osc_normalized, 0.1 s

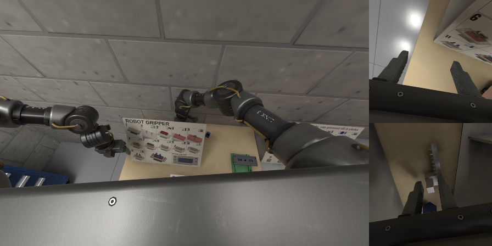R 529 3 36, -1 12 -99, -100 -2 1, 26. L 336 317 150, 0 0 -100, 0 -100 0, 76. Base. Camera 118 -3 793, 51 -3 -86, -6 -100 0

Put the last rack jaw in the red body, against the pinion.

[-0.001, -0.002, 0.004, -0.002, -0.013, 0.001, 0.99, 0.000, 0.000, 0.000, 0.000, 0.000, 0.000, -0.38, 0.000, 0.000, 0.000]
